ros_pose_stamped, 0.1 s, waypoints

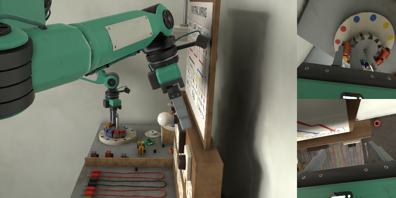R 573 -246 409, 35 0 -94, 0 -100 0, 110. L 309 580 71, 0 0 -100, 50 -86 0, 17. Base. Camera 502 -928 653, -1 96 -30, 100 1 1
right_pose: {position: {x: 0.5734, y: -0.2459, z: 0.4094}, orientation: {x: -0.984, y: 0.000, z: -0.176, w: 0.000}}
right_gripper: {position: 0.1100}
left_pose: {position: {x: 0.3093, y: 0.5797, z: 0.0709}, orientation: {x: 0.965, y: 0.261, z: 0.000, w: 0.000}}
left_gripper: {position: 0.0172}
base: {forward: 0.0000, left: 0.0000, turn_left: 0.000}

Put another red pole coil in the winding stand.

right_pose: {position: {x: 0.5731, y: -0.2464, z: 0.4095}, orientation: {x: -0.985, y: 0.000, z: -0.173, w: 0.001}}
left_pose: {position: {x: 0.3093, y: 0.5799, z: 0.0653}, orientation: {x: 0.965, y: 0.262, z: -0.003, w: 0.000}}
left_gripper: {position: 0.0072}
